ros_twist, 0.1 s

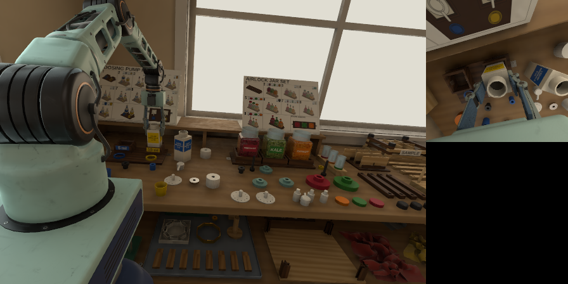R 680 14 978, 0 -1 -100, 1 -100 1, 55. Base. Camera -255 -218 1289, 94 -4 -35, -2 -100 8

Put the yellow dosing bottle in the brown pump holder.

twist: {linear: {x: 0.000, y: 0.002, z: -0.045}, angular: {x: 0.00, y: 0.00, z: 0.00}}
gripper: {position: 0.045}
cmd_vel: {linear: {x: 0.000, y: 0.000}, angular: {z: 0.00}}
